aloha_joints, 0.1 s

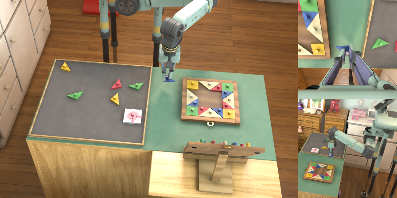R joints -91 100 75 118 74 98 -31, 579 211 829, 0 -1 -100, 4 -100 1, 10. Torso joints 524. Base. Camera 1782 208 2022, -66 -4 -75, -9 100 3
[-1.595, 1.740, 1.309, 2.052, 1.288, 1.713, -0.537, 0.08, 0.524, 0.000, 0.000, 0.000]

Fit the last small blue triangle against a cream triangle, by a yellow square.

[-1.662, 1.770, 1.360, 1.934, 1.307, 1.695, -0.302, 0.00, 0.524, 0.000, 0.000, 0.000]
